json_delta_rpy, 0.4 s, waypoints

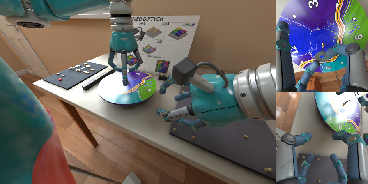R 309 103 942, 12 69 -71, 99 -16 1, 56, tips 0 -35 123, 35 0 123, 0 35 123, -35 0 123. L 341 299 953, -1 0 -100, 73 -68 -1, 22, tips 0 19 111, 82 0 119, 0 -17 112, -83 0 119. Base. Head 42 39. Camera 140 57 1107, 58 52 -63, 67 -74 0

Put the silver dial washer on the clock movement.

{"right": {"position": {"x": 0.1, "y": 0.2, "z": 0.1}, "thumb": {"thumb_x": 0.0, "thumb_y": -0.5, "thumb_z": -0.3}, "index": {"index_x": 0.0, "index_y": 0.0, "index_z": -0.1}, "middle": {"middle_x": 0.0, "middle_y": 0.5, "middle_z": -0.2}, "ring": {"ring_x": -0.1, "ring_y": 0.0, "ring_z": -0.1}}, "left": {"position": {"x": -0.6, "y": -2.6, "z": -3.2}, "rotation": {"roll": -0.1, "pitch": 0.1, "yaw": 0.0}, "grip": 0.06, "thumb": {"thumb_x": 0.0, "thumb_y": -3.6, "thumb_z": -1.3}, "index": {"index_x": 0.6, "index_y": 0.0, "index_z": -0.5}, "middle": {"middle_x": 0.0, "middle_y": 5.7, "middle_z": -3.7}, "ring": {"ring_x": -4.0, "ring_y": 0.0, "ring_z": -2.7}}, "base": {"forward": -0.5, "left": 0.1, "turn_left": 0.0}, "head": {"pan": -0.2, "tilt": 0.0}}
